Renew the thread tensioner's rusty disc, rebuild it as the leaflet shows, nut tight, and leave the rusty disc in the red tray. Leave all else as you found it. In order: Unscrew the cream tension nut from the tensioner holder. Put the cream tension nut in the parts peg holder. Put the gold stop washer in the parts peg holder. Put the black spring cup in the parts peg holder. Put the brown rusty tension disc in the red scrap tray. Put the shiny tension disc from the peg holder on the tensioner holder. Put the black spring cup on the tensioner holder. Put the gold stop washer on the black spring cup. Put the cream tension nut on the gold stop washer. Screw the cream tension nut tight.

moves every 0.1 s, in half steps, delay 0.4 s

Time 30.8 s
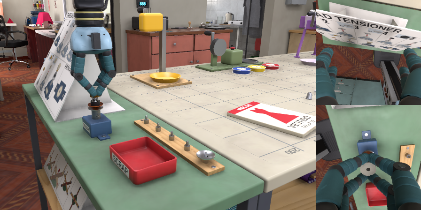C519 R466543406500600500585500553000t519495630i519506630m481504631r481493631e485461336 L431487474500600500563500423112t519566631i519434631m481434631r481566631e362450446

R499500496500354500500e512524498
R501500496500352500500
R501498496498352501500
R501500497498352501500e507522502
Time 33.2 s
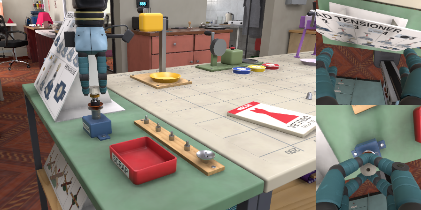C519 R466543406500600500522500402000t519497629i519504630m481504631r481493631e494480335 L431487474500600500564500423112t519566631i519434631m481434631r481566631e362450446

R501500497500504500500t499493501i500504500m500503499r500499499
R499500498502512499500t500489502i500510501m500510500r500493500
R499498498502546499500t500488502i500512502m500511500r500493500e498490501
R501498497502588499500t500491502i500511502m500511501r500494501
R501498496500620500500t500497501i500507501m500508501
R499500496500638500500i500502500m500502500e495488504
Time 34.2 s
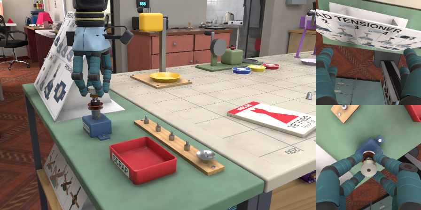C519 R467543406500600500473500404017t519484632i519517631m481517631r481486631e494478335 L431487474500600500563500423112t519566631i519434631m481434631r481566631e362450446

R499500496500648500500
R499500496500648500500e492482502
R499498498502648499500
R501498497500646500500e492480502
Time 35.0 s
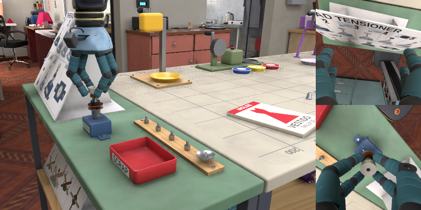C519 R466543406501600500406501534015t519484632i519515631m481515631r481485631e492473335 L431487474500600500564500423112t519566631i519434631m481434631r481566631e362450446

R499498498502648499500
R501498497502648499500e488474502
R501498496503646501500
R501498496502646499500e484472503
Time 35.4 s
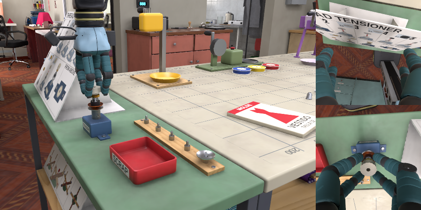C519 R466543406500600499461501592015t519484632i519515631m481515631r481485631e490470335 L431487474500600500564500423112t519566631i519434631m481434631r481566631e362450446

R499500496500646500500
R499498498500648500500e479472507
R499498498500648500500
R499498498502648499500e477470505
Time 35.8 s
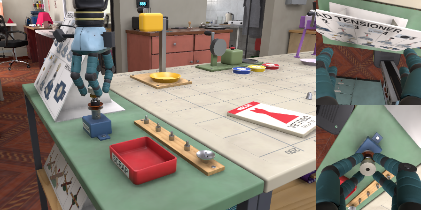C519 R466543406500600500541500591015t519484632i519515631m481515631r481485631e489466336 L431487474500600500563500423112t519566631i519434631m481434631r481566631e362450446

R499498496502646499500
R501498496502646499500e473468507
R499500496500646500500
R501498497500640500500
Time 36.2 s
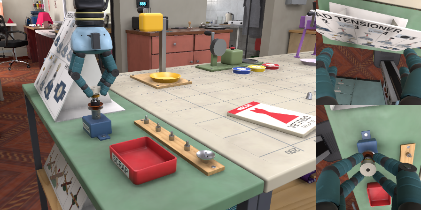C519 R466543406500600499595500531015t519484632i519515631m481515631r481485631e486461336 L431487474500600500564500423112t519566631i519434631m481434631r481566631e362450446

R499498498500602500500
R499498498502558499500
hold
hold
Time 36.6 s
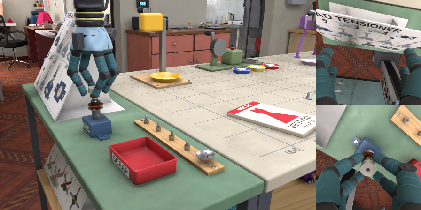C519 R466543406500600500587500451015t519484632i519515631m481515631r481485631e481456337 L431487474500600500563500423112t519566631i519434631m481434631r481566631e362450446

hold
hold
R499498498500498500500t500506499i500494500m500495500r500505500
hold
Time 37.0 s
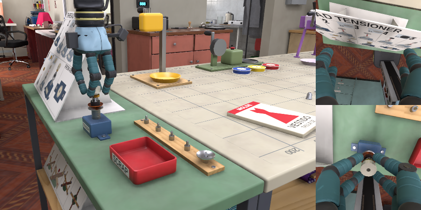C519 R466543406500600500565500424015t519484632i519515631m481515631r481485631e479454338 L431487474500600500564500423112t519566631i519434631m481434631r481566631e362450446

R501500496500496500500t500506500i500494500m500495500r500505500
R501500496500496500500t500505500i500494500m500495500r500505500
R499500496500496500500t500505500i500494500m500495500r500505500
R499498498500490500500t500503500i500497500m500499500r500501500e497500503
R499498498500456500500t500504498i500493497m500494497r500507497e505508503
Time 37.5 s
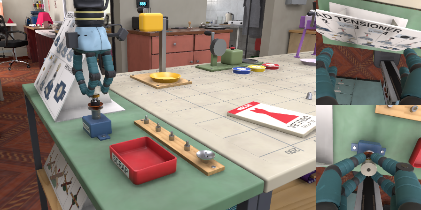C519 R466542406500600500566500425005t519489631i519511631m481512631r481489631e479454338 L431487474500600500563500423112t519566631i519434631m481434631r481566631e362450446

R499498498500414500500t500508497i500488494m500488495r500512495
R499500496500380500500t500508496i500487493m500487494r500513494
R501498497500364500500t500508496i500486493m500487494r500512494e528532495
R501498497500356500500t500508496r500512494
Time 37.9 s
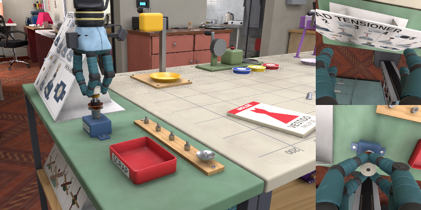C519 R466543406500600500569500428000t519493632i519507632m481509632r481491632e479454338 L431487474500600500564500423112t519566631i519434631m481434631r481566631e362450446

R499498498500354500500i500486493e523530495
R499498498500354500500
R499498498500354500500e520528496
R499498498500354500500
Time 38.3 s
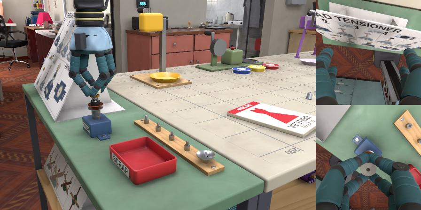C519 R466543406500600500599500484000t519495631i519506631m481506630r481494630e483457337 L431487474500600500563500423112t519566631i519434631m481434631r481566631e362450446

R499498498500352500500
R499498498500352500500e516528497
R499498496498352501500
R499498496498352501500
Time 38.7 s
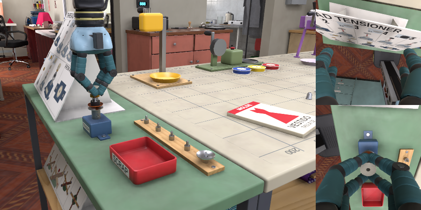C519 R466543406501600500579500561000t519495631i519506631m481506630r481494630e486462336 L431487474500600500563500423112t519566631i519434631m481434631r481566631e362450446

R499498498498352501500e512526498
R501498496500354500500
R501498496500354500500e508520499
R499498496500354500500
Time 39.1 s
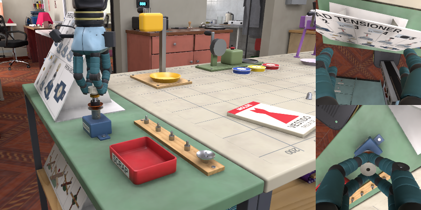C519 R466542406501600500508500600000t519495631i519506631m481506630r481494630e489466335 L431487474500600500564500423112t519566631i519434631m481434631r481566631e362450446

R499498498500352500500e506518500
R501498497500352500500
R501498497500352500500
R501498497500352500500e504518501
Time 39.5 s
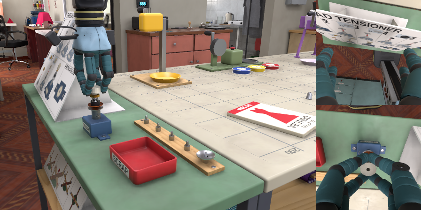C519 R466542406500600500432500574000t519495630i519506631m481506630r481494630e491471335 L431487474500600500564500423112t519566631i519434631m481434631r481566631e362450446

R501498497500352500500
R499498498500352500500
R501498497500354500500e503512501
R501498497500354500500
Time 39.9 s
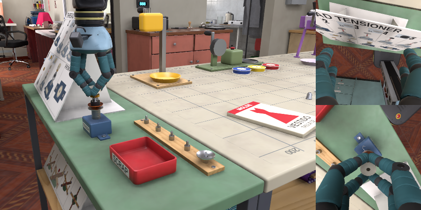C519 R466542406500600500400500500000t519495630i519506631m481506630r481494630e492474335 L431487474500600500563500423112t519566631i519434631m481434631r481566631e362450446

R499498498500352500500
R501498497500352500500e503514501
R501498497502360499500
R501498497502398499500
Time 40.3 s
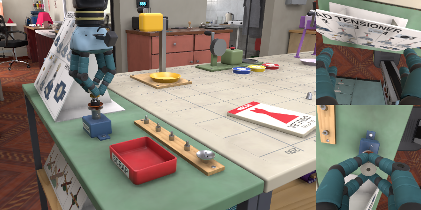C519 R466542406500600500432500426000t519495630i519506631m481506630r481494630e493477335 L431487474500600500563500423112t519566631i519434631m481434631r481566631e362450446

hold
hold
hold
R499498498500498500500
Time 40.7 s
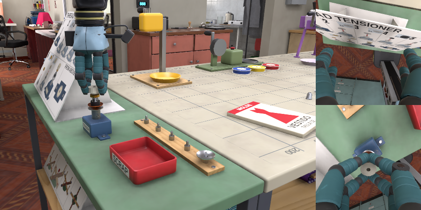C519 R466542406500600500506500400000t519495630i519506631m481506630r481494630e494479335 L431487474500600500563500423112t519566631i519434631m481434631r481566631e362450446

hold
hold
R501498497500502500500t499506497i500488494m500490495r500510495
Rt499500499i500496497m500498498r500502498
